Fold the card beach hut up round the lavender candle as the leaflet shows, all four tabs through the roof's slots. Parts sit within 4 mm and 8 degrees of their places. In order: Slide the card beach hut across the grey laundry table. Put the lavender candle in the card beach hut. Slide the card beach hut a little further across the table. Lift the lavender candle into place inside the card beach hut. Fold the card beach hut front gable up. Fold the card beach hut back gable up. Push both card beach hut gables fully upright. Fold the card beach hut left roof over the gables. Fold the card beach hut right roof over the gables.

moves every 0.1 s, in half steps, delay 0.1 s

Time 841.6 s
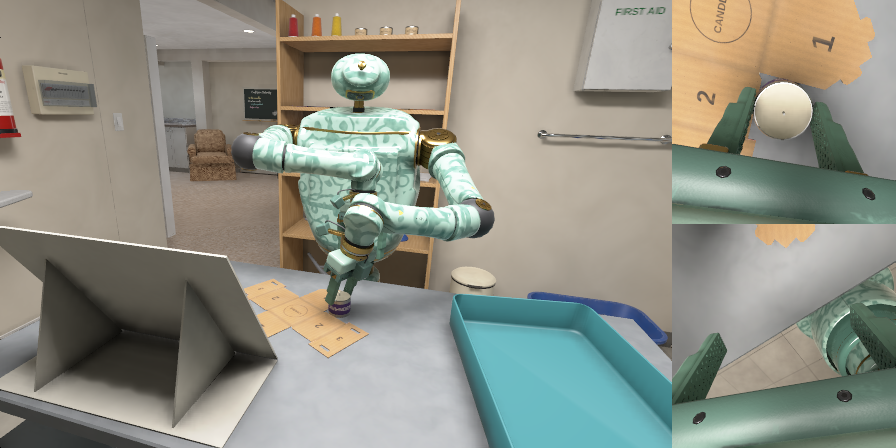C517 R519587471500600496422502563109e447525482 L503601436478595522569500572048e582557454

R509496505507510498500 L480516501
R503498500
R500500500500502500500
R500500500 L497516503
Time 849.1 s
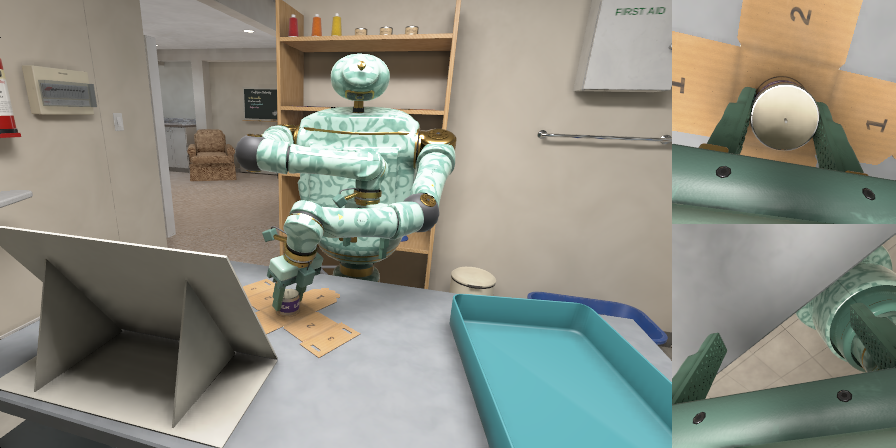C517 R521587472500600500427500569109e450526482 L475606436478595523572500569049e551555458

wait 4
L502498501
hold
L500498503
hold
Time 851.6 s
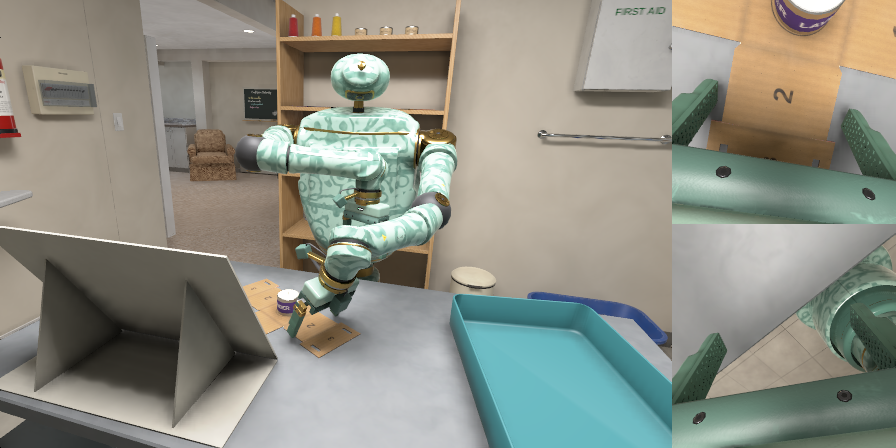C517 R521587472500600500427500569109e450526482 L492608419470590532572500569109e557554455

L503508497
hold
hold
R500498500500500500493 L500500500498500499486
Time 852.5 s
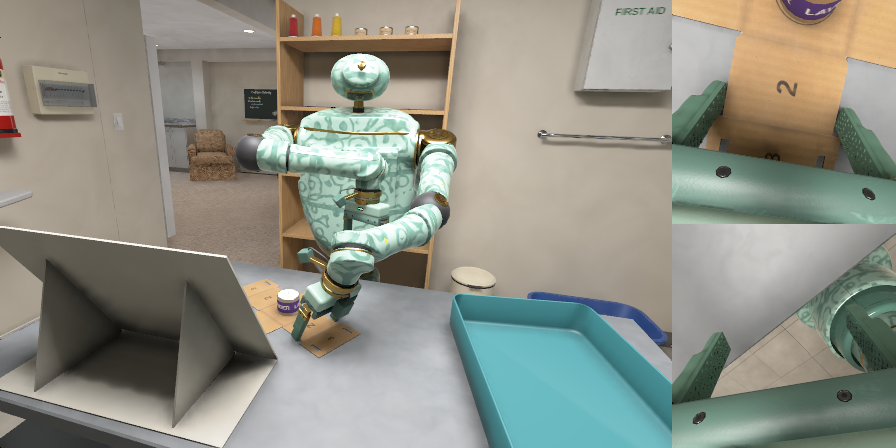C517 R521587472500600500427500569102e450526482 L492609418470590532572500569097e556554455

R499514489 L509494502
R500520482500502500500 L518494500
R498524477 L528496501
R498528475498502499500 L537498500502502501500
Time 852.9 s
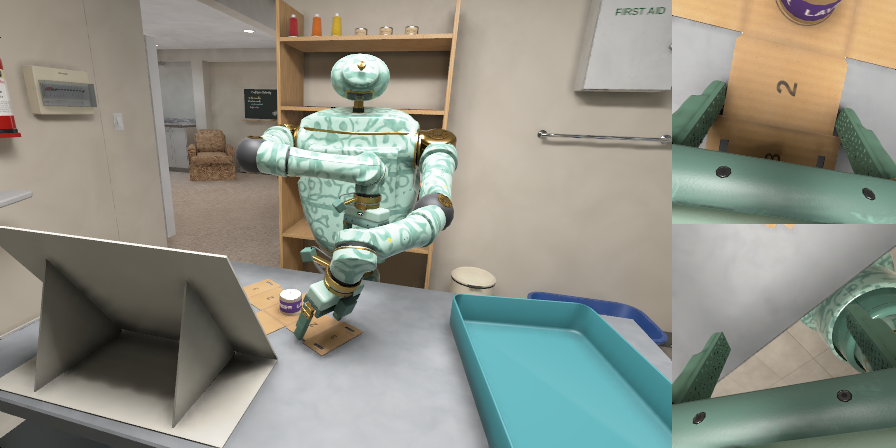C517 R521590469500600500428500569102e450528482 L494608418470590531572500569097e559555455

R498528475 L545498500
R498528475500504500500 L551498499
R498528475 L554500499
R497528476500502500500 L549500498e544500498
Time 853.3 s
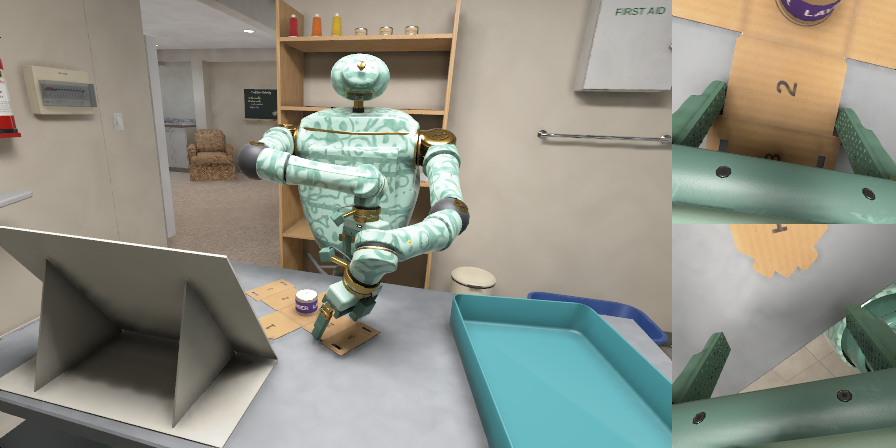C517 R520596463500600500429500570102e451531482 L504608418469590532573500569097e569557454

R497528476498502499500 L543500500501502498500
R498528475498502499500 L534500500
R498528475e509524502 L523504501
R498526477500502500500 L510504501
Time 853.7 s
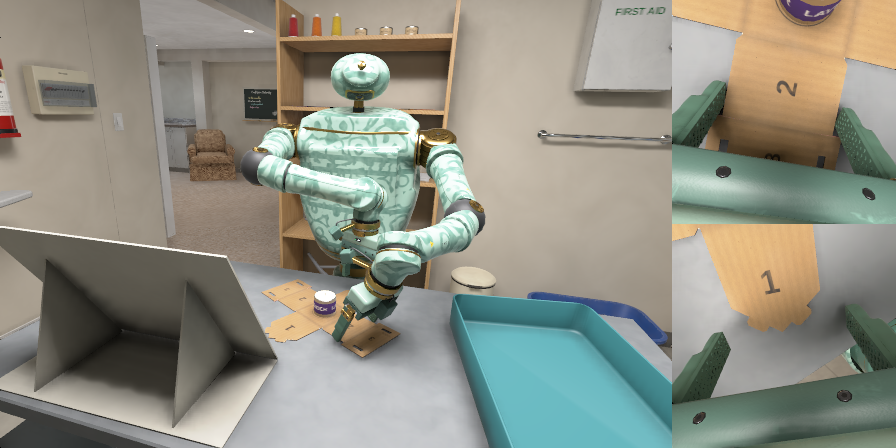C517 R519603457501600500430500572102e453535482 L514608417470590532573500568097e577558454

R497526482500504500500 L506504500500500500500
R498522487
R501518493
R501512498
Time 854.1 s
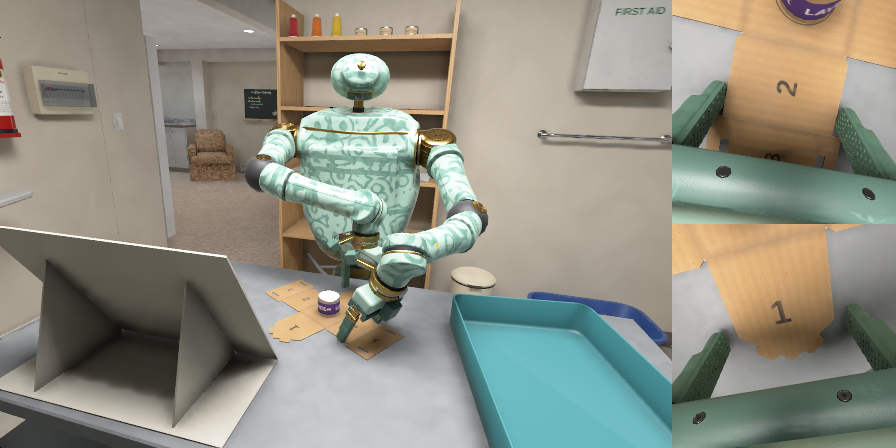C517 R519609453500600501431500573102e455539483 L515609417470590532573500568097e579558455

R500506500
hold
hold
hold
R497502503498500499500
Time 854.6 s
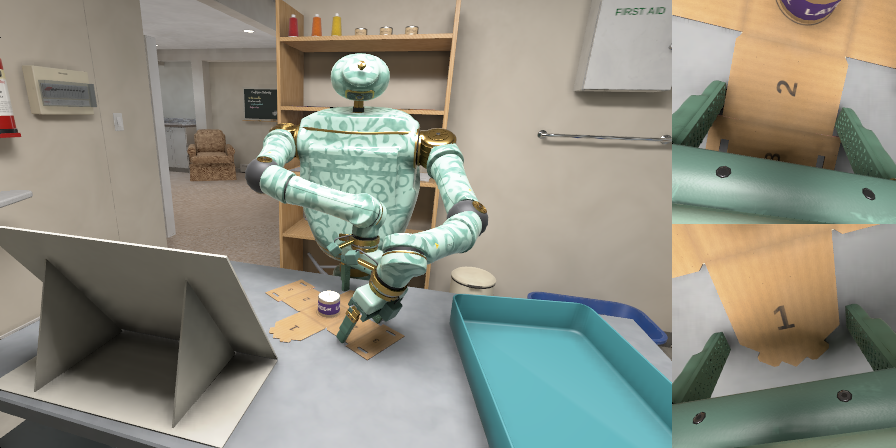C517 R519611453501600500431500573102e455540483 L515609417470590532573500568097e579558455

hold
R496502505
hold
hold
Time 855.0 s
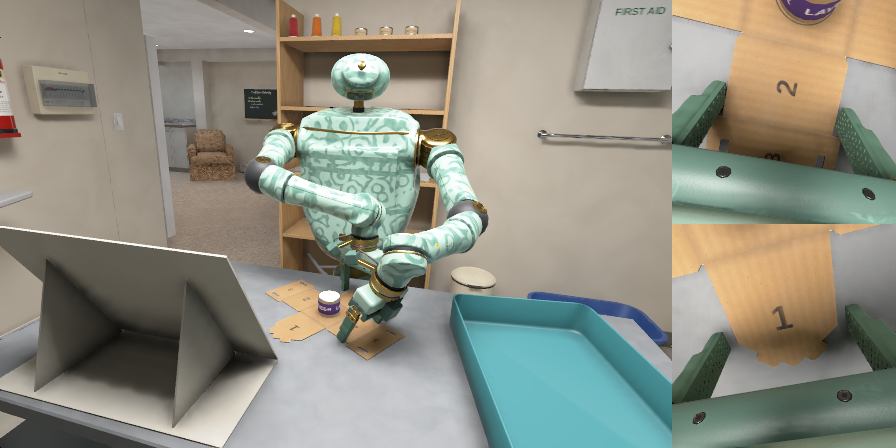C517 R519611453501600500431501573102e454540483 L515609417470590532573500568097e579558455

hold
R499502502500500500483
hold
hold
R502502501500500500497
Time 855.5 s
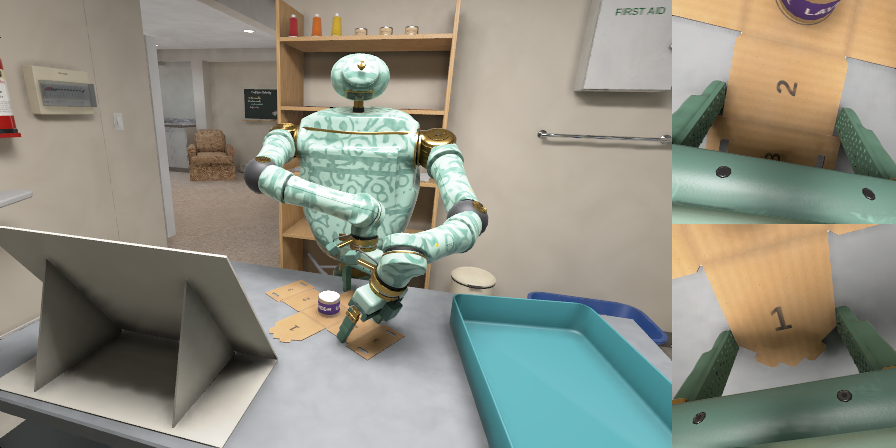C517 R518611453501600500432501573086e454540483 L515609417470590532573500568097e579558455

R500498503
R500492503
R499484502
R497478500
R494472498
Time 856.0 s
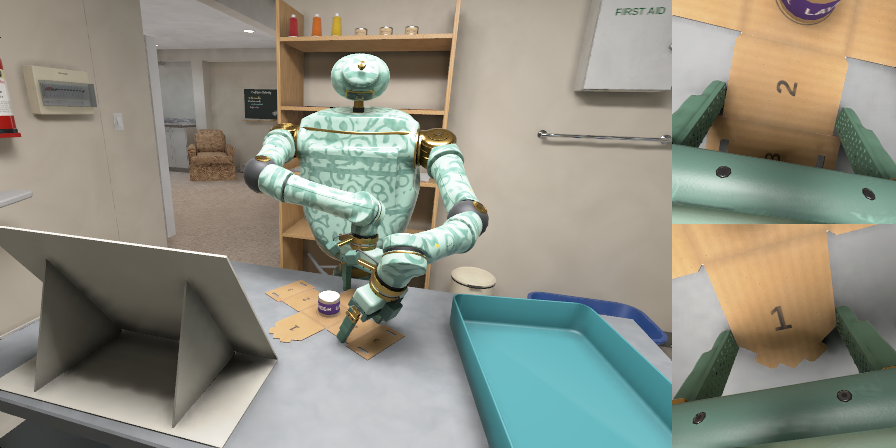C517 R518609453501600500431501573086e454539483 L515609417470590532573500568097e579558455

R492468493500500500500
R488466490
R483466486
R480468483
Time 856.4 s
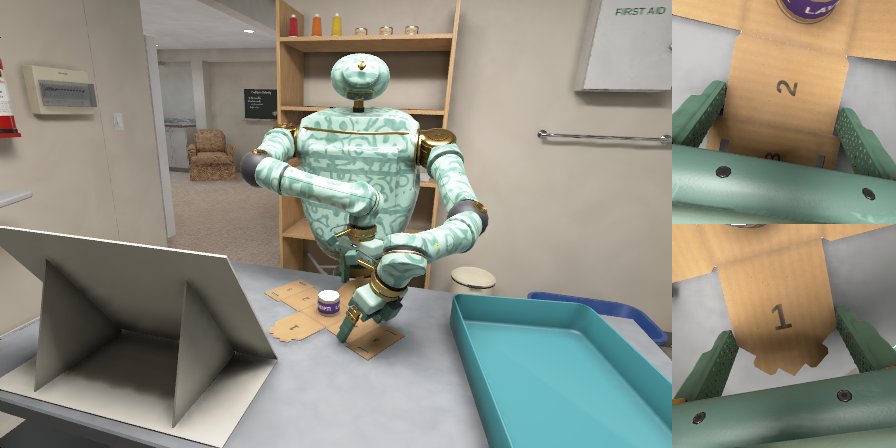C517 R517603452502600500431501573087e452535482 L515609417470590532573500568097e579558455

R479472479
R477476478
R474480475
R473486474
